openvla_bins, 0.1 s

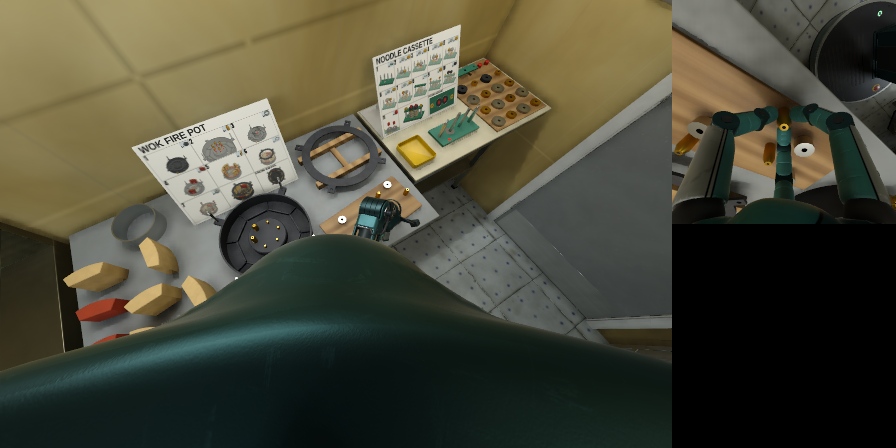R 152 19 835, 0 41 91, -76 59 -26, 16, tips 0 -17 151, 14 8 151, -14 8 151. Base. Camera 802, 0 -41 -91

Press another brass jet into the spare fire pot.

128 128 127 128 128 128 14 128 130 126 124 126 125 131 126 125 128 128 128
